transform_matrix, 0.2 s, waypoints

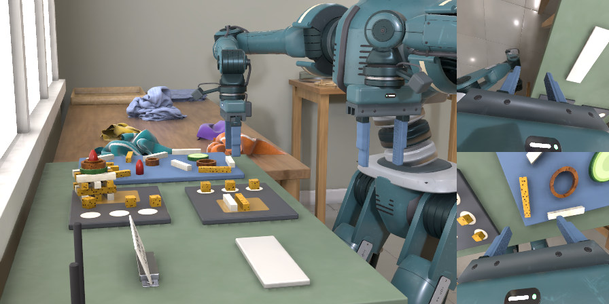R 295 -247 73, 0 2 -100, -31 -95 -2, 92. L 309 316 157, 0 0 -100, 97 -25 0, 50. Base. Camera 999 1126 382, -44 -87 -20, -89 45 0
right matrix: 0.950 -0.313 0.001 0.295 -0.313 -0.950 0.016 -0.247 -0.005 -0.015 -1.000 0.073; gripper: 0.092
left matrix: 0.255 0.967 -0.003 0.309 0.967 -0.255 0.000 0.316 -0.001 -0.003 -1.000 0.157; gripper: 0.050
base: 0.000 0.000 0.000

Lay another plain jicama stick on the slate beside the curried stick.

right matrix: 0.945 -0.326 -0.006 0.276 -0.326 -0.945 0.008 -0.291 -0.008 -0.005 -1.000 0.069
left matrix: 0.255 0.967 -0.003 0.309 0.967 -0.255 0.001 0.316 0.000 -0.003 -1.000 0.157
